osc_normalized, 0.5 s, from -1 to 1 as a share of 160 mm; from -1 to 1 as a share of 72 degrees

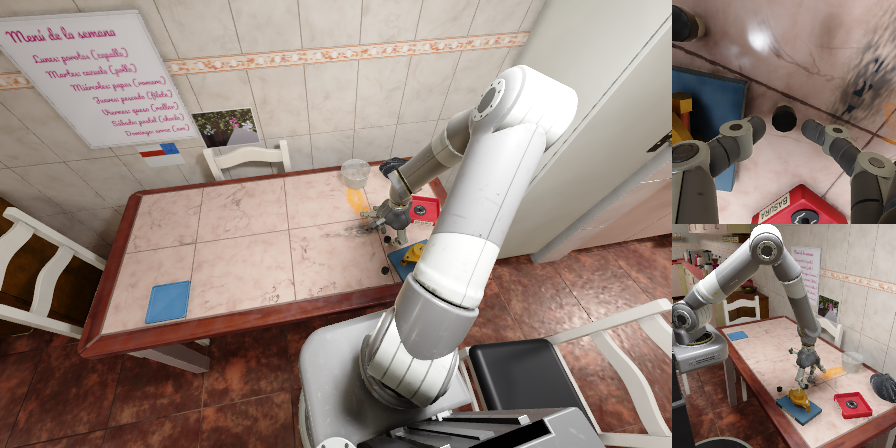R 484 -196 63, 0 0 -100, 96 29 0, 34, tips 0 -30 176, 30 124 158, 0 28 178, -30 122 160. Base. Camera 9 137 902, 56 -15 -82, -27 -96 0

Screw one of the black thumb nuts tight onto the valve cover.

[0.001, -0.005, -0.120, -0.005, 0.003, -0.008, 0.67, 0.000, 0.028, 0.000, 0.000, 0.000, 0.000, 0.000, -0.036, 0.001, 0.000, 0.000, 0.000, 0.000, 0.000, 0.000]
